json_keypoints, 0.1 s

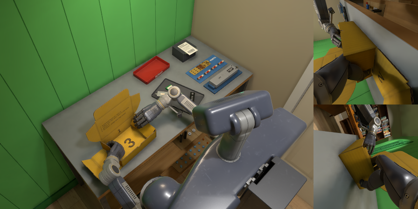R 534 -65 41, 44 47 -77, -29 88 38, 37, tips 15 22 124, 21 74 125, 4 74 125, -13 72 122, -27 73 110. L 521 146 24, 82 9 -56, -4 99 9, 0, tips 16 -40 124, 20 -53 126, 5 -52 124, -12 -51 121, -27 -49 109. Base. Camera -107 391 1147, 48 -42 -77, -67 -74 -1
{"right": {"points": [482.0, -122.0, 132.6, 542.6, -90.1, 30.0, 525.9, -40.1, 51.5], "thumb": [14.7, 22.3, 124.1], "index": [21.2, 74.1, 125.2], "middle": [4.0, 74.4, 125.0], "ring": [-12.7, 71.5, 121.7], "little": [-27.4, 73.4, 109.6]}, "left": {"points": [422.6, 134.9, 91.8, 520.7, 155.5, 24.9, 521.5, 135.6, 23.1], "thumb": [16.2, -40.1, 124.0], "index": [20.1, -53.4, 125.8], "middle": [4.6, -51.9, 124.2], "ring": [-12.3, -51.0, 120.5], "little": [-27.4, -49.0, 108.5]}, "base": [0.0, 0.0, 0.000]}

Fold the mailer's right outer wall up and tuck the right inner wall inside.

{"right": {"points": [481.1, -119.6, 127.8, 543.9, -86.9, 28.1, 530.5, -45.7, 44.0], "thumb": [15.7, 29.3, 123.1], "index": [21.2, 68.8, 124.4], "middle": [4.0, 71.4, 125.0], "ring": [-12.7, 69.3, 121.7], "little": [-27.4, 70.4, 109.6]}, "left": {"points": [422.4, 137.5, 79.9, 523.5, 156.0, 17.2, 524.1, 136.1, 15.3], "thumb": [18.0, -61.4, 115.3], "index": [19.7, -39.9, 120.3], "middle": [3.9, -49.0, 122.7], "ring": [-12.1, -51.5, 120.8], "little": [-27.1, -49.4, 109.3]}, "base": [0.0, -0.2, 0.000]}
